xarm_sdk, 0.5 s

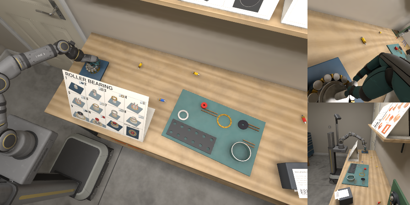R 598 -162 942, 0 -1 -100, 36 -93 1, 5, tips 13 26 105, 13 51 105, 6 37 54. Base. Camera 176 -734 1871, 32 18 -93, 36 -93 -5
arm.set_servo_cartesian([597.7, -161.5, 941.7, 179.5, 0.2, 20.9])
arm.set_gripper_position(54)
arm.move_thumb(12.7, 26.2, 104.6)
arm.move_index(13.2, 50.7, 105.4)
arm.move_middle(5.7, 37.2, 54.2)
base.move(0.0, 0.0, 0.0)

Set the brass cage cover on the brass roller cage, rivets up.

arm.set_servo_cartesian([597.6, -161.2, 976.8, 179.5, 0.2, 20.9])
arm.set_gripper_position(126)
arm.move_thumb(12.7, 22.4, 104.5)
arm.move_index(13.2, 56.2, 105.4)
arm.move_middle(5.7, 36.7, 58.3)
